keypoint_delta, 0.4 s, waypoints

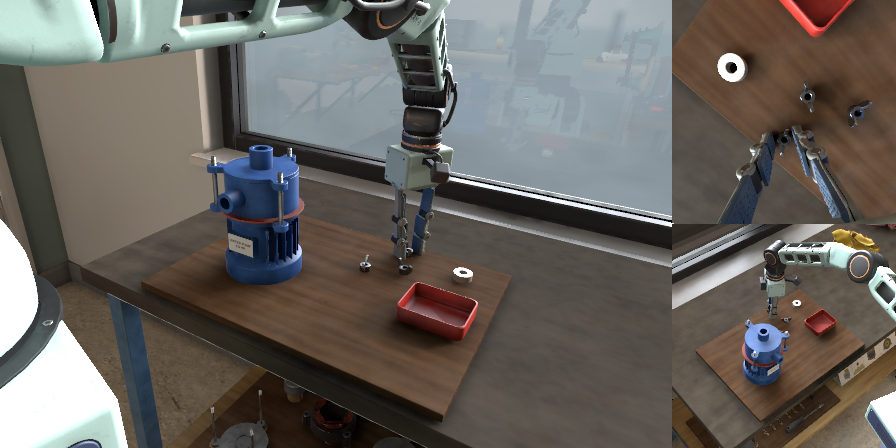R 146 390 751, 0 100 1, -88 1 -48, 29. Base. Camera 423, 2 42 91, 100 -4 0

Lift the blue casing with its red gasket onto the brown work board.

R475382496505501498494500500 B500500500
